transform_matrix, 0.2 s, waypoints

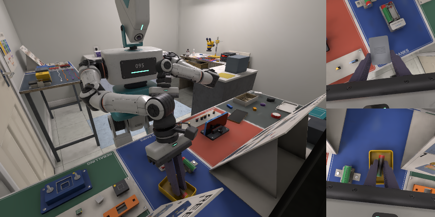R 704 -106 27, 31 6 -95, 20 -98 0, 17. L 425 -5 61, 35 -20 -92, -17 -97 14, 55. Base. Camera 939 -284 457, -78 41 -48, 48 88 -1
right matrix: 0.927 0.204 0.315 0.704 0.194 -0.979 0.064 -0.106 0.321 0.002 -0.947 0.027; gripper: 0.017
left matrix: 0.922 -0.170 0.349 0.425 -0.106 -0.975 -0.196 -0.005 0.373 0.144 -0.917 0.061; gripper: 0.055
base: 0.000 0.000 0.000

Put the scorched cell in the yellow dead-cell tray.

right matrix: 0.927 0.206 0.314 0.703 0.196 -0.979 0.064 -0.106 0.320 0.002 -0.947 0.024; gripper: 0.032
left matrix: 0.922 -0.170 0.349 0.425 -0.106 -0.975 -0.196 -0.005 0.374 0.144 -0.916 0.061; gripper: 0.046
